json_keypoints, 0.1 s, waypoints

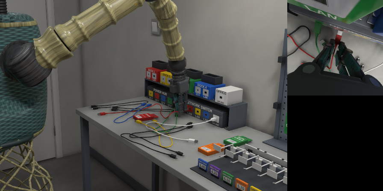R 807 -206 851, 14 0 -99, -1 -100 0, 14. Base. Camera -366 -1544 1413, 56 79 -27, 82 -58 0
{"arm": {"points": [789.4, -206.0, 969.3, 806.8, -189.5, 850.5, 806.4, -223.5, 850.6]}, "base": [0.0, 0.0, 0.000]}

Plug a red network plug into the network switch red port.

{"arm": {"points": [797.6, -206.1, 969.6, 815.0, -196.1, 850.9, 815.0, -216.2, 850.9]}, "base": [0.2, 0.0, 0.001]}
